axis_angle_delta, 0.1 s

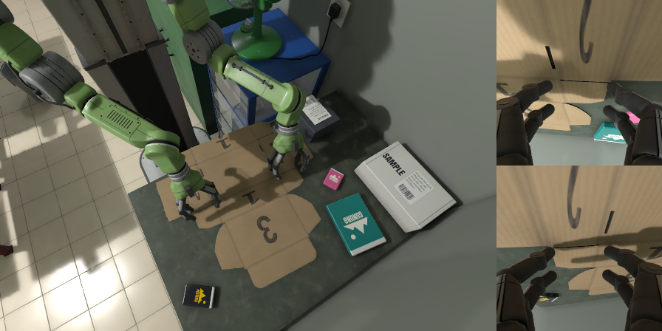R 487 -13 35, 48 7 -87, 4 99 10, 64, tips 19 -39 147, 18 41 147, -18 41 147, -18 -41 147. L 517 294 35, 46 -15 -88, 16 98 -8, 71, tips 19 44 147, 18 -43 147, -18 -43 147, -18 43 147. Base. Camera 726 -10 799, -35 23 -91, 51 86 2

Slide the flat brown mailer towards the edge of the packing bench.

right position: -3.2 -0.2 2.4; rotation: 0.64 0.76 0.06 7.9; gripper: 6.5; thumb: 0.0 0.0 0.1; index: 0.0 0.0 0.0; middle: 0.0 0.0 0.0; ring: 0.0 0.0 0.0
left position: -2.1 -2.7 2.0; rotation: 0.37 0.78 -0.51 10.8; gripper: 10.1; thumb: 0.0 1.8 0.0; index: 0.0 -1.7 0.0; middle: 0.0 -1.7 0.0; ring: 0.0 1.7 0.0
base: 0.0 0.0 0.0
